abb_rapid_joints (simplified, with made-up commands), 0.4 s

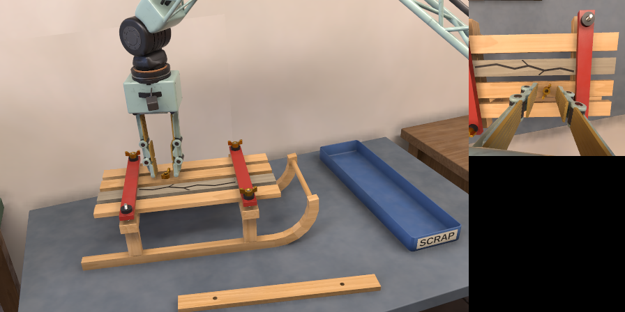R joints -20 49 85 0 46 -121, 870 298 181, 0 0 -100, 64 77 0, 45. Torso joints 146. Base. Camera -97 773 764, 72 -52 -47, -61 -79 -5
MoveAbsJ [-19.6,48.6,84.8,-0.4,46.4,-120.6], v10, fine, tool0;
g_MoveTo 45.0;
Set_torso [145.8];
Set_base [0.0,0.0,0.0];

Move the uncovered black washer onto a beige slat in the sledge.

MoveAbsJ [-21.6,46.5,85.1,-0.3,48.1,-121.4], v150, fine, tool0;
g_MoveTo 40.0;
Set_base [0.0,-0.1,0.0];
